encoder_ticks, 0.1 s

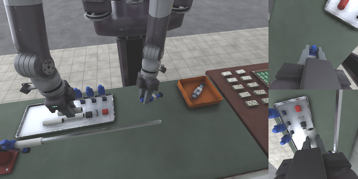R joints 20 30 44 76 0 30 -110, 446 -332 952, 1 0 -100, 100 0 1, 23. L joints -33 38 41 92 -1 -9 -37, 396 -34 885, 25 -17 -95, -92 -34 -18, 29. Torso joints 817. Base. Camera 733 -126 1390, -62 9 -78, 16 99 -2
2279,2386,2545,2913,2046,2389,792,23,1667,2482,2519,3095,2035,1943,1631,29,817,0,0,2048

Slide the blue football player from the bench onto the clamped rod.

2279,2383,2560,2900,2046,2390,793,17,1707,2459,2557,3155,2049,1734,1688,21,820,0,0,2048
